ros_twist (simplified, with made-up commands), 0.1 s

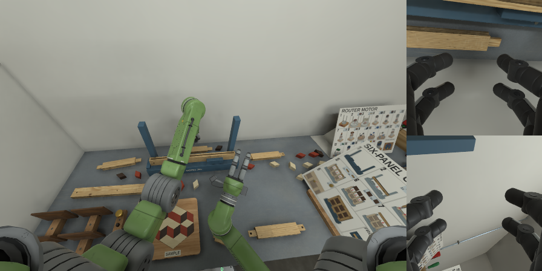R 449 -157 255, 82 -38 43, -39 17 90, 66, tips 18 -41 146, 18 41 146, -18 40 147, -18 -42 147. L 631 86 167, 27 20 -94, -22 97 14, 46, tips 18 31 147, 18 -31 147, -18 -31 146, -18 31 146. Base. Head 0 45. Camera 114 -1 712, 71 0 -71, 0 -100 0

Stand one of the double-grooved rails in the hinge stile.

right_twist: {linear: {x: 0.000, y: 0.000, z: 0.000}, angular: {x: 0.00, y: 0.00, z: 0.00}}
right_gripper: {position: 0.066}
right_thumb: {thumb_x: 0.000, thumb_y: 0.000, thumb_z: 0.000}
right_index: {index_x: 0.000, index_y: 0.000, index_z: 0.000}
right_middle: {middle_x: 0.000, middle_y: 0.000, middle_z: 0.000}
right_ring: {ring_x: 0.000, ring_y: 0.000, ring_z: 0.000}
left_twist: {linear: {x: 0.017, y: 0.060, z: -0.033}, angular: {x: 0.21, y: 0.06, z: -1.20}}
left_gripper: {position: 0.045}
left_thumb: {thumb_x: 0.000, thumb_y: 0.000, thumb_z: 0.000}
left_index: {index_x: 0.000, index_y: 0.000, index_z: 0.000}
left_middle: {middle_x: 0.000, middle_y: 0.000, middle_z: 0.000}
left_ring: {ring_x: 0.000, ring_y: 0.000, ring_z: 0.000}
cmd_vel: {linear: {x: 0.000, y: 0.000}, angular: {z: 0.00}}
head: {pan: 0.00, tilt: 0.00}
